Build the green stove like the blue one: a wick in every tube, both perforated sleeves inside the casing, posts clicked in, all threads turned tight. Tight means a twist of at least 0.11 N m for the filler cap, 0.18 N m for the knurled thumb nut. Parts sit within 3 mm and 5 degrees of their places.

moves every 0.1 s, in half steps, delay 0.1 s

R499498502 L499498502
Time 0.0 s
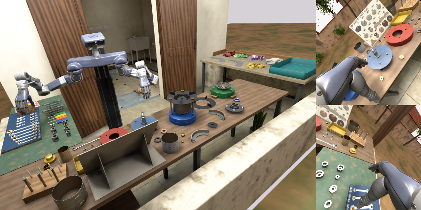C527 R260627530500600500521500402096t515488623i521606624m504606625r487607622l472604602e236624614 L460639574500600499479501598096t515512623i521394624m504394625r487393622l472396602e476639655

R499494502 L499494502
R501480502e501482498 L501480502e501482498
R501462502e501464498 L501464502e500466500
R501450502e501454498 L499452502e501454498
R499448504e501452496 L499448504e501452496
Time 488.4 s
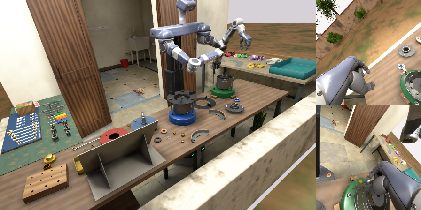C527 R621634657501600506520494598000t516536624i516557625m507545563r490543556l478542550e558591580 L683585653500600500454500589016t515475624i515432626m506456575r490460566l478461560e658589728

hold
hold
R494498498
hold
hold
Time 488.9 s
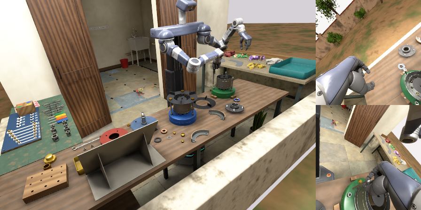C527 R621634656501600506520494598000t516536624i516557625m507545563r490543556l478542550e558591579 L683585654500600500454500589016t515475624i515432626m506456575r490460566l478461560e658589728

R496500501
hold
R496500499
R499506489t500510496
R499512479499500502500
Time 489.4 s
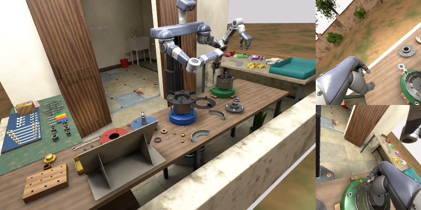C527 R621634655501600506520494598000t516536624i516557625m507545563r490543556l478542550e557591579 L683585654500600500454500589016t515475624i515432626m506456575r490460566l478461560e658589728

R500516475
R499514479499500502500
R499508487
R497504495
hold
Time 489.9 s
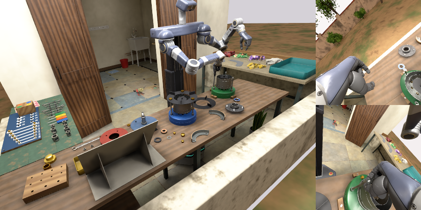C527 R621638651499600506520495598000t515536623i516556625m507545563r490543556l478542550e556593579 L683585654500600500454500589016t515475624i515432626m506456575r490460566l478461560e658589728

hold
hold
hold
hold
hold
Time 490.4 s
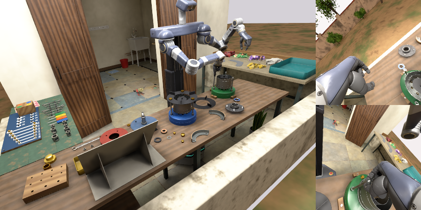C527 R621638651499600506520495598000t515536623i516556625m507545563r490543556l478542550e556593579 L683585654500600500454500589016t515475624i515432626m506456575r490460566l478461560e658589728

R499502502
R501506504
R501510504
R499510504
R499510504
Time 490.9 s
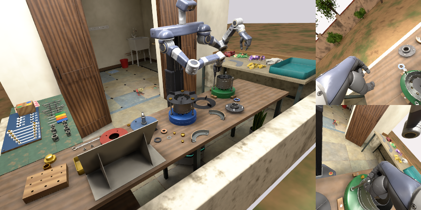C527 R622640652499600505520495598000t515536623i516556625m507545563r490543556l478542550e556594580 L683585654500600500454500589016t515475624i515432626m506456575r490460566l478461560e658589728

R501508502e505496503
Rt502510497
hold
hold
hold
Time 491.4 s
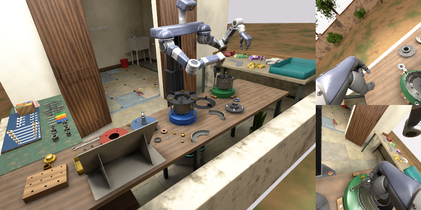C527 R622641652499600506520495598000t515536624i516556625m507545563r490543556l478542550e557593580 L683585654500600500454500589016t515475624i515432626m506456575r490460566l478461560e658589728

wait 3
R496506501
R496512501
R496514499
R496510499
R496506501
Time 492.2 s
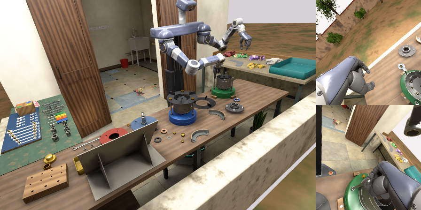C527 R622644652499600505520495598000t515536624i516556625m507545563r490543556l478542550e556595580 L683585654500600500454500589016t515475624i515432626m506456575r490460566l478461560e658589728

hold
hold
hold
Rt501505499i501495498
Rt500499500i500499500
Rt500499500i500502500
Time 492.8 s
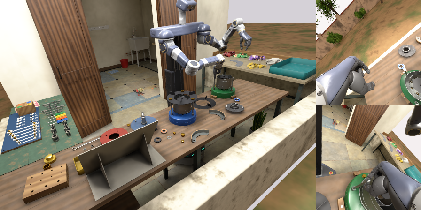C527 R622644652499600506520495598001t515535624i516557625m507545563r490543556l478542550e556595581 L683585654500600500454500589016t515475624i515432626m506456575r490460566l478461560e658589728

Rt500498500i500503500
Rt500497500i499504500
Rt500497500
Ri499504500m500499503r500499502l500499501
Rt501498500m500497504r500498506l501498505
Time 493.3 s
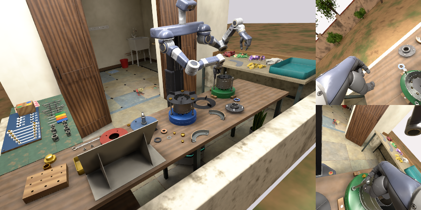C527 R622644652499600506520495598007t515531624i515562625m507544564r490543556l478542551e556595581 L683585654500600500454500589016t515475624i515432626m506456575r490460566l478461560e658589728

Rm499499507r500499504l500498504
Rt500499500i500501500m499500504r500497504l501499505
R496494499m500500503r500498504l501499504
R496486501m500500502l501499504
R496480501496500499500m500500502r500500502l500500502
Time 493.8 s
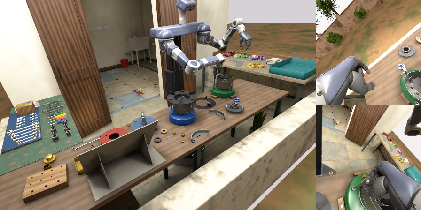C527 R622643652499600506520495598008t515530624i515564625m506542570r490539564l479539558e556595580 L683585654500600500454500589016t515475624i515432626m506456575r490460566l478461560e658589728

R495478503490500499500m500500502r500500502l500500501
R497484503490500499500m500500502
R497492503t500499500r500501501
Rm500501502
hold
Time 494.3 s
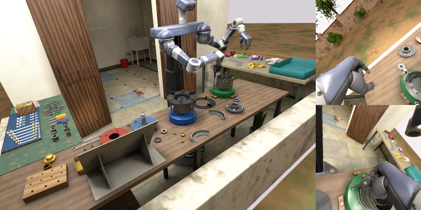C527 R621640652500600500520500598010t515529624i515564625m507543574r490540566l479539559e558591580 L683585654500600500454500589016t515475624i515432626m506456575r490460566l478461560e658589728

hold
Rt500504500i500495500
hold
Ri500495500
Rt500503500i501495500
Rt500503500i501495500
Rt500503500i501495500
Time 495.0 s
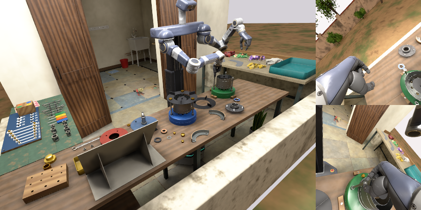C527 R622640652500600500520500598001t515534624i516557626m507543574r490540566l479539559e558592580 L683585654500600500454500589016t515475624i515432626m506456575r490460566l478461560e658589728

Rt500503501i501495500
Rt500504500i500495499
Rt500502499
Rt501506497i501493497m500500498r500500498l500501498
Rm500500497r500500497l501500497
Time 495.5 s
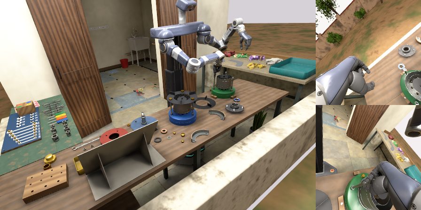C527 R621640652500600500520500598000t515536624i516553626m506543574r490540566l479539559e558591580 L683585654500600500454500589016t515475624i515432626m506456575r490460566l478461560e658589728

Rt500508498i501493498m500500497r500500497l501500497
Rm500500497r500500497l501501498
Rm500500497r500500497l500500498
Rt501507498m500500497r500500497l500500498
R498504501
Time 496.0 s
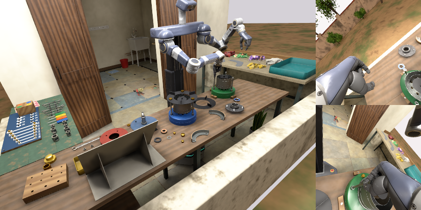C527 R621640652500600500520500598000t515536624i516552626m507543569r490540561l479540555e558592580 L683585654500600500454500589016t515475624i515432626m506456575r490460566l478461560e658589728

R498514501m500500497r500501498l500501498
R496522499
R494530498
R495534497m500501498r500501499l500501499
R497532497
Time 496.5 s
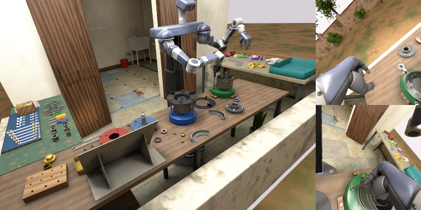C527 R622641652501600501521499598000t515535624i517551625m507543565r490541558l478541553e557592580 L682585654500600500454500589016t515475624i515432626m506456575r490460566l478461560e658589728

hold
hold
hold
R497522497e500500500
R497510497
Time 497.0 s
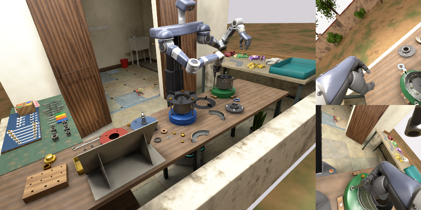C527 R622640652500600501520499598000t515535624i517551625m507544564r490542558l478541552e558592580 L682585654500600500454500589016t515475624i515432626m506456575r490460566l478461560e658589728

R497500497
R497492497
R496490499
hold
Rt501506499i502492497r499501499
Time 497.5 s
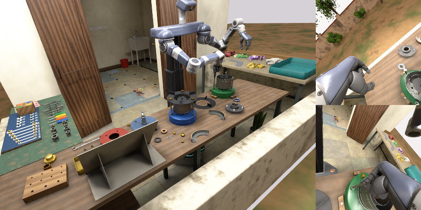C527 R622640652499600500520500598000t515536624i516553626m507544564r490542558l478541552e558591580 L683585654500600500454500589016t515475624i515432626m506456575r490460566l478461560e658589728

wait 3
Rt500503499i500496499
Rt500501500i499500500
Rt500499500i500501500
Rt500497500i500503500
Rt500496500i500504500
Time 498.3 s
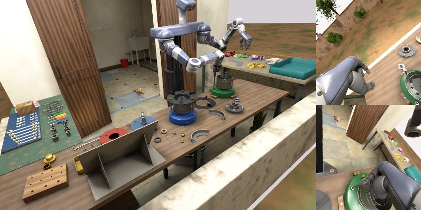C527 R622639652500600500520500598000t515534625i517554626m507544564r490542557l478541552e558591580 L683585654500600500454500589016t515475624i515432626m506456575r490460566l478461560e658589728

Rt500494500i499508500m500499503r500500502l500500502
Rt500498500m500500502r501498503l501498503
Rm500499507r501497504l500499502
Rr500498504l501498503
Ri499500499m500501504r500499503l501498503
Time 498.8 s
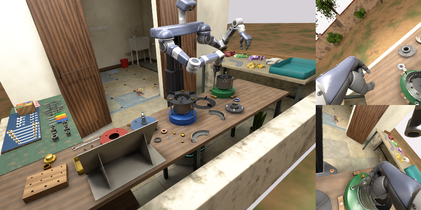C527 R622639652500600500520500598007t515531625i516562626m507543571r490540562l478540555e558591580 L683585654500600500454500589016t515475624i515432626m506456575r490460566l478461560e658589728

Rm500500502r500500502
Rm500500502r500500502l500500502
hold
Rm500500502r500500502
Rr500501501l500500501
Rr500501501
hold
R498490499
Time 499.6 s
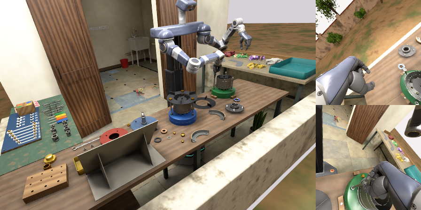C527 R622639652500600500520500598007t515531625i515562625m507543574r490540566l479539559e558591580 L683585654500600500454500589016t515475624i515432626m506456575r490460566l478461560e658589728

R498472499
R496464501
R496470501
R498480501
R498490501
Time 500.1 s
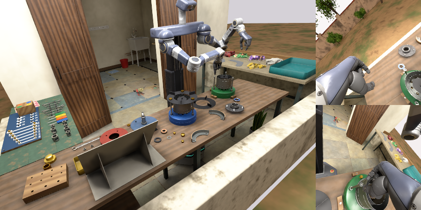C527 R622632652500600500520500598007t515531625i515562625m507543574r490540566l478539559e559588579 L683585654500600500454500589016t515475624i515432626m506456575r490460566l478461560e658589728

hold
hold
B500499500
B501491500
B502477500
B503462500
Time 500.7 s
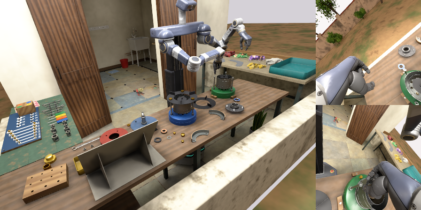C527 R620632651499600500520500598007t515531625i515562625m507543574r490540566l478539559e555588576 L682585653500600500454500589016t515475624i515432626m506456575r490460566l478461560e655589726

B504451500
B504446500
B504447500
B503453500
B503465500
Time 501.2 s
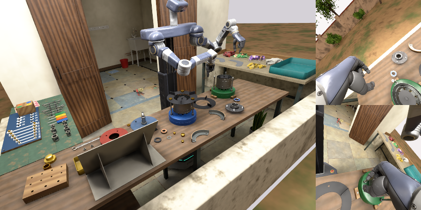C527 R597632633500600501520499598007t515531625i515562625m507543574r490540566l478539559e533588560 L658584635501600500454500589016t515475624i515432626m506456575r490460566l478461560e633589710

B502480500
hold
hold
hold
hold
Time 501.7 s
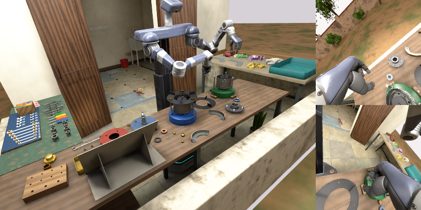C527 R593632630500600500520500598007t515531625i515562625m507543574r490540566l478539559e530588557 L654585632500600500454500589016t515475624i515432626m506456575r490460566l478461560e629589707

hold
hold
hold
hold
hold
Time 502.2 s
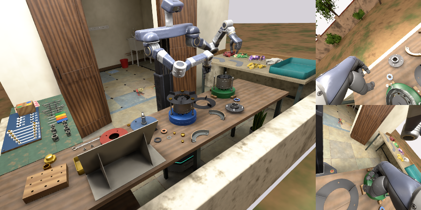C527 R592632629500600500520500598007t515531625i515562625m507543574r490540566l478539559e529588557 L653585631500600500454500589016t515475624i515432626m506456575r490460566l478461560e629589706

hold
R482494473500508500500t500493499i500508500
R465488443500516500500t500487499i500513500
R455484422500522500500t500489500
R449482410500526500500e412500450
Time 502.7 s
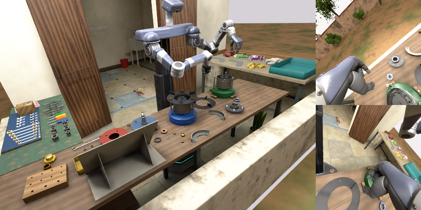C527 R588631622500600500528500596021t515522624i515572625m507543574r490540566l478539559e519589550 L654585632500600500454500589016t515475624i515432626m506456575r490460566l478461560e629589706

R449482406500528500500e405498454
R449482406500528500500e402498464
R449486406500528500500e401502474
R449488406498528501500e402500480
R447490403498528501500e406500489
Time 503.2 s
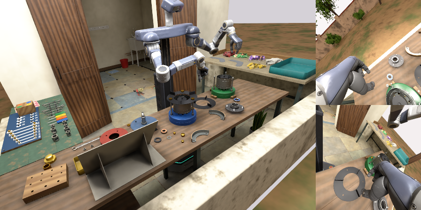C527 R575626596500600501552499585026t515518625i515575625m507543574r490540566l478539559e492589541 L654585632500600500454500589016t515475624i515432626m506456575r490460566l478461560e629589706

R447492403500528500500e405500498
R447496403500528500500
R447498403499528502500
R449498406499528502500
R449498406500528500500e429496516
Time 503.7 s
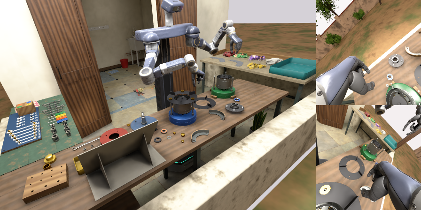C527 R561625569500600500573500568026t515518625i515575625m507543574r490540566l478539559e468591543 L653585631500600500454500589016t515475624i515432626m506456575r490460566l478461560e629589706

R449498404500528500500
R447500403498526499500
R447500403498526501500
R449500404499528502500e461492514
R449498404500528500500e466488512
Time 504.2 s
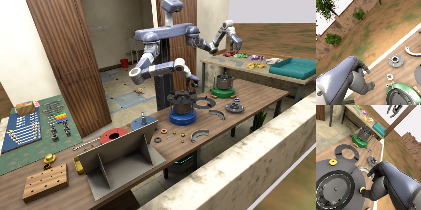C527 R548625542500600500588500547026t515518625i515575625m507543574r490540566l478539559e453590548 L653585631500600500454500589016t515475624i515432626m506456575r490460566l478461560e628589706

R449498404498528499500e473490509
R449500404498528499500e480492507
R449500406500528500500e484490504
R449500406499528502500
R450506408498528501500
